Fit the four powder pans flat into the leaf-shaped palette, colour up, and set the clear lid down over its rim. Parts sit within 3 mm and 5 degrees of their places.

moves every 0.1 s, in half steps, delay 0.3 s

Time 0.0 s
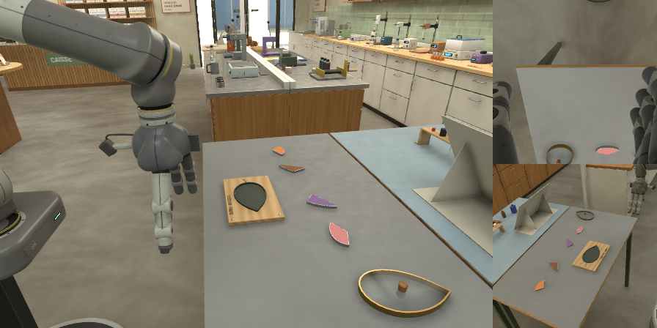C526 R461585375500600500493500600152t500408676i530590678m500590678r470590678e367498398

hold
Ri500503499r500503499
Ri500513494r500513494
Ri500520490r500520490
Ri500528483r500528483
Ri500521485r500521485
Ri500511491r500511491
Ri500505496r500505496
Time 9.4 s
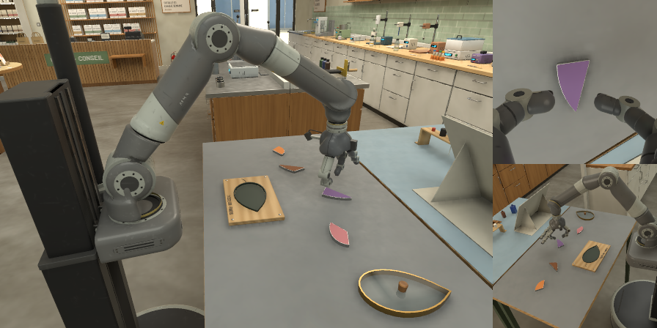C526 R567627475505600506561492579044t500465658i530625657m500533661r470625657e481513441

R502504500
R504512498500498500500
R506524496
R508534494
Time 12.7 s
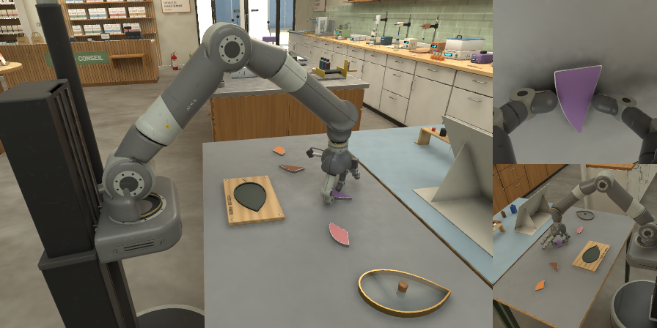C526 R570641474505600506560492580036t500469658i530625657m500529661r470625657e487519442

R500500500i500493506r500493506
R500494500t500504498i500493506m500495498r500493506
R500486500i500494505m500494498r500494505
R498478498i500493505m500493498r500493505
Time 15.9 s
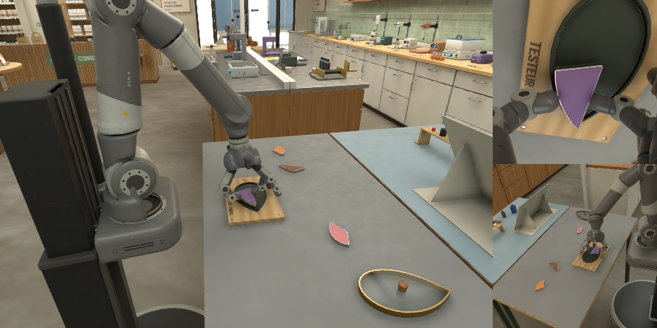C526 R496635464510599496593492537034t500470658i530595676m500527661r470595676e433493430

R498504496502500498500
hold
hold
hold
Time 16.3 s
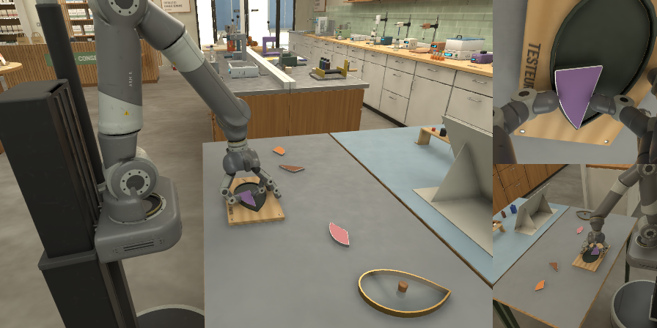C526 R496637463512599497592490537034t500470658i530595676m500527661r470595676e434493430

Rt500505498m500492497
Rt500502499m500497499
Rt500499500m500501500
Rt500497500m500502500
Rm500503500
Rt500498500i500510495r500510495
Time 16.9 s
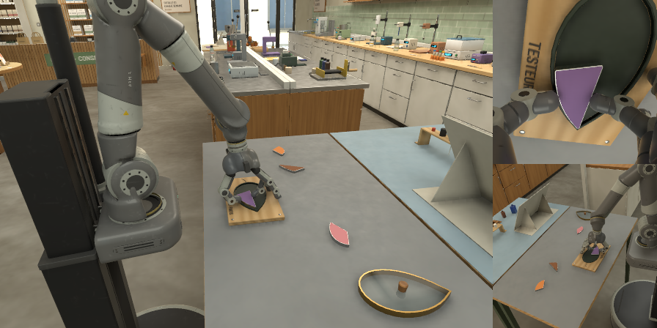C526 R496637463512599497592490537034t500470658i530595676m500527661r470595676e433493430

Ri500517491r500517491
Ri500517490m500500499r500517490
Ri500516489r500516489
Ri500513490r500513490
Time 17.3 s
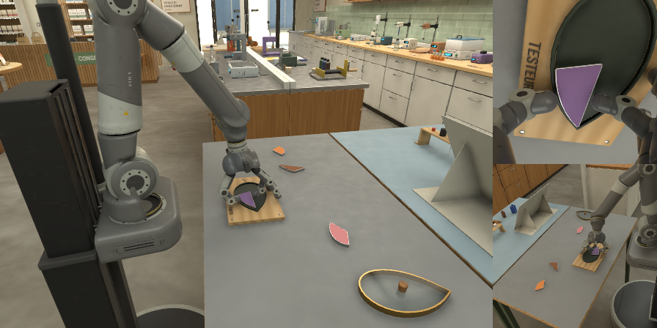C526 R496637463512599497592490537039t500468658i530600674m500530661r470600674e433493430

Rt500501500i500510492r500510492
Ri500506495r500506495
Ri500504497r500504497
R500498500t500499500m500501500
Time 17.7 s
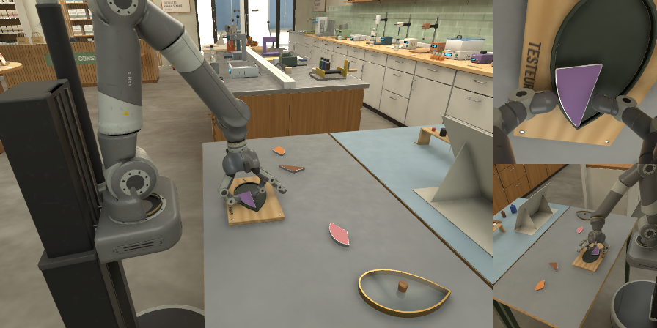C526 R496637463512599497592490537039t500467658i530620661m500529660r470619661e433493430

R500490502
R502478506500506500500m500501500
R512466518500520500500
R525458532500534502500
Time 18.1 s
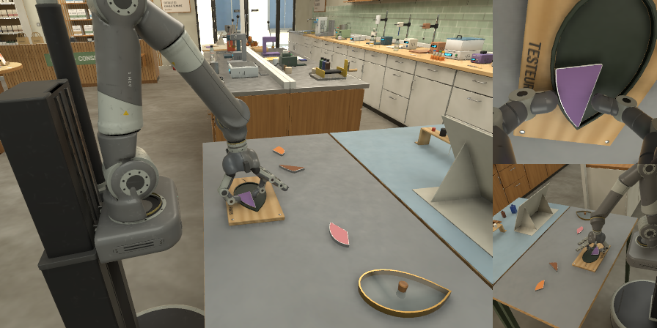C526 R496636463512599497592490537039t500468658i530625657m500530660r470625657e433493429

R537460547500550502500
R545468557500562504500
R551476563502570504500
R553482567504574502500
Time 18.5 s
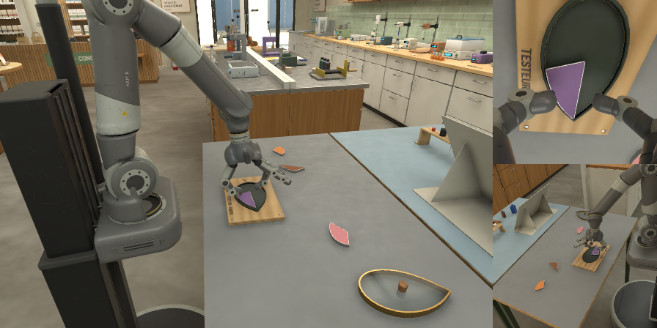C526 R499628468511599495598491518040t500467658i530625657m500530660r470625657e433493430

R553488569504576502500
R553492569504576502500
R553494567504574500500
R551496567504574500500
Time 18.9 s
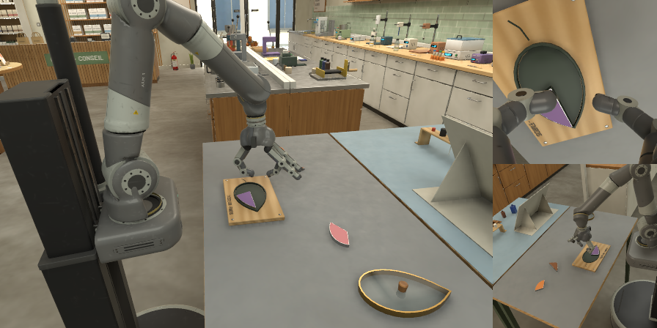C526 R510623483504600492593493464040t500467658i530625657m500530660r470625657e447497440

R551500567506576498500
R553504567506576498500
R553504565504576498500
R551506565504574498500
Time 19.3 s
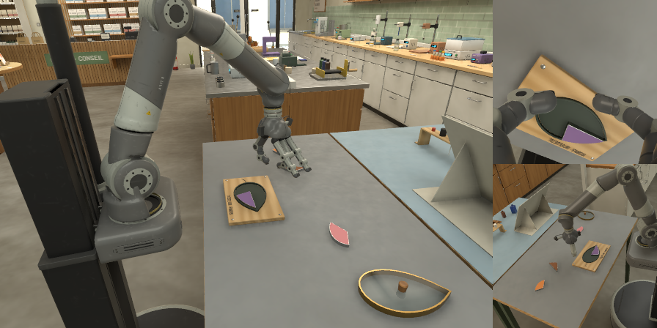C526 R522622498499600494557495418040t500467658i530625657m500530660r470625657e458503450

R549510565506572496500
R545514559504566496500
R539516549504554496500
R531516537502542496500
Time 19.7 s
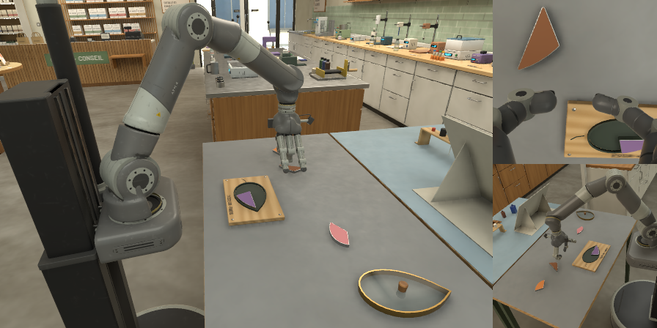C526 R534623513497600497502497400040t500467658i530625657m500530660r470625657e466511462

R518514524502528496500
R510514514502516498500
R504508506
hold
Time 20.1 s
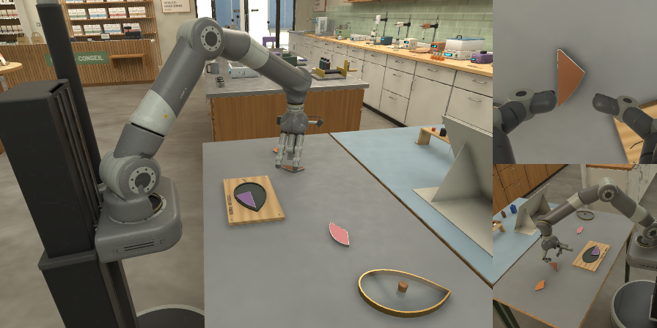C526 R542627523499600499464498407040t500467658i530625657m500530660r470625657e470518470

hold
hold
R498506498
R494510498500502500500
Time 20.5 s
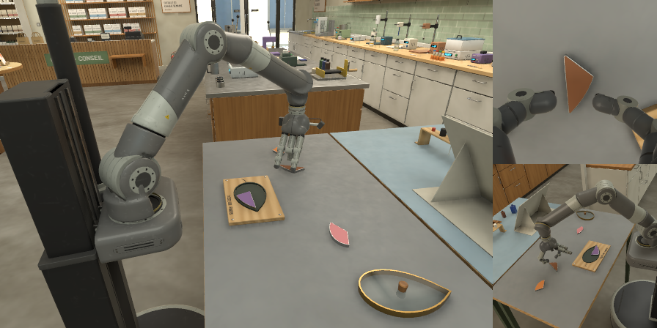C526 R542628524499600500460499409040t500467658i530625657m500530660r470625657e471519470

R490518498
R488526498502502498500
R488532498
R492530498500502500500
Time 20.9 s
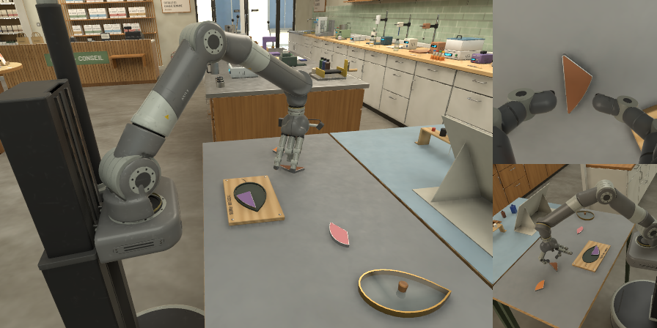C526 R542630524499600500459499409040t500467658i530625657m500530660r470625657e470519471

R494524498
R498516500
R500514500
R500516500
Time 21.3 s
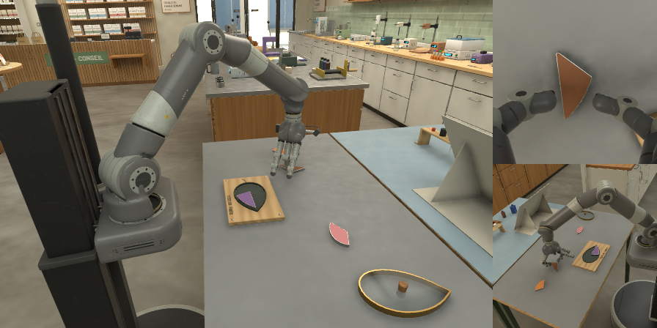C526 R539637523500600500458500409040t500467658i530625657m500530660r470625657e470519472

R500514500
R500508498
R500504498
hold
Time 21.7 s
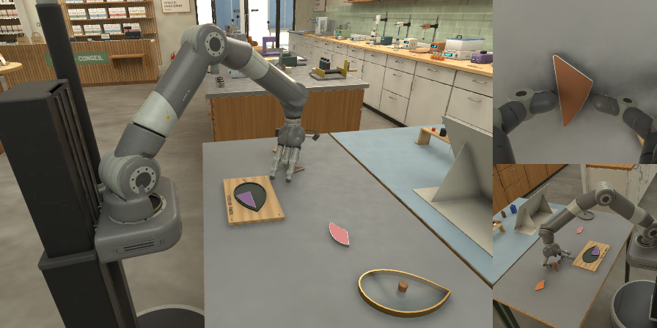C526 R539640524500600500458500409040t500467658i530625657m500530660r470625657e471521473

hold
hold
Rt500506500m500495500
hold
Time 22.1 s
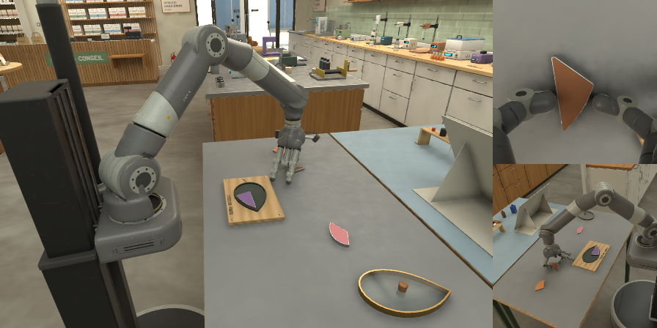C526 R539641523500600500458500409040t500467658i530625657m500530660r470625657e471521473

Rm500495500
Rt500503500m500495500
Rt500499499m500498499
Rt500501498i500497503m500494497r500497503
Rt500504497i500493506m500491495r500493506
Ri500491508m500491496r500491508
